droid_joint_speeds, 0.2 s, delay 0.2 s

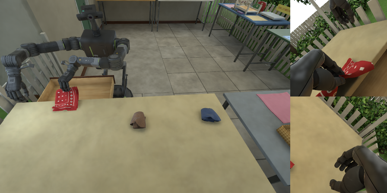R joints 112 52 -85 76 84 -63 13, 675 -330 266, 8 2 -100, 97 21 8, 30, tips 15 25 125, 21 69 126, 4 69 125, -12 70 122, -28 72 109. L joints 107 1 -93 99 35 -79 87, 535 -164 207, 36 -11 -93, -88 30 -38, 0, tips 15 -39 126, 21 -53 126, 4 -52 126, -12 -47 122, -28 -49 109. Torso joints 152. Base. Camera 1242 434 902, -69 -1 -72, -3 100 2

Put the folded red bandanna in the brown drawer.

[0.00, 0.00, 0.00, 0.00, 0.00, 0.00, 0.00, 0.69, 0.000, 0.000, 0.000, 0.000, 0.000, 0.000, 0.000, 0.000, 0.000, 0.000, 0.000, 0.000, 0.000, 0.000, 0.000, 0.04, -0.18, 0.20, -0.31, 0.60, -0.08, -0.47, 1.00, 0.000, 0.000, 0.000, 0.000, 0.000, 0.000, 0.000, 0.000, 0.000, 0.000, 0.000, 0.000, 0.000, 0.000, 0.000, 0.000, 0.000, 0.000, 0.00]
